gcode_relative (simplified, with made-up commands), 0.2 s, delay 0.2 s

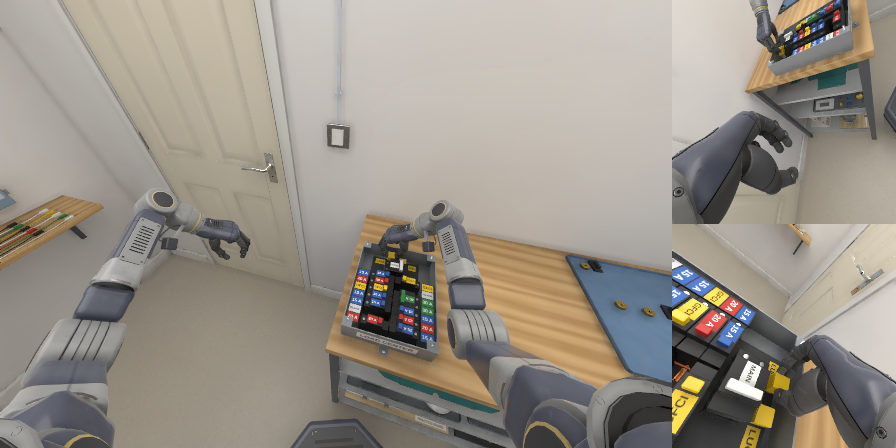R 603 -222 63, 0 0 -100, 42 91 0, 16, tips 11 31 124, 20 61 125, 5 63 125, -10 43 56, -22 42 51. L 571 285 136, 0 0 -100, -27 96 -1, 29, tips 15 -25 125, 24 -69 126, 6 -69 125, -10 -41 66, -21 -39 59. Base. Head -3 43. Camera 117 -3 673, 73 -4 -68, -5 -100 0

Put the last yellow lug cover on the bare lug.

T1 G91 G1 X1.5 Y0.8 Z0.0 A0.0 B0.0 C0.0 S1.0
T2 G91 G1 X0.0 Y0.0 Z0.0 A0.0 B0.0 C0.0 S28.8
